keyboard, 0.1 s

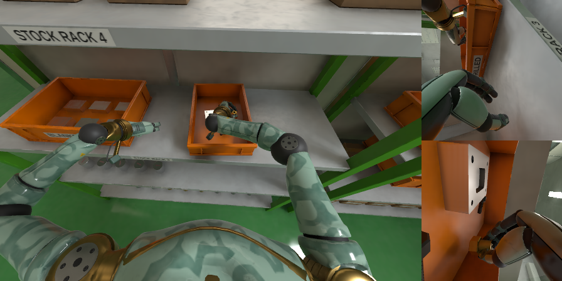R 102 425 436, 71 63 32, -26 -19 95, 9, tips 12 27 104, 18 49 106, 4 47 105. L -237 424 341, -24 78 59, -93 0 -38, 32, tips 13 -17 104, 18 -61 105, 3 -61 105. Camera 871, 0 82 57, 100 0 0

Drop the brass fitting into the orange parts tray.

R> f6 x9 thumb 0 -1 1
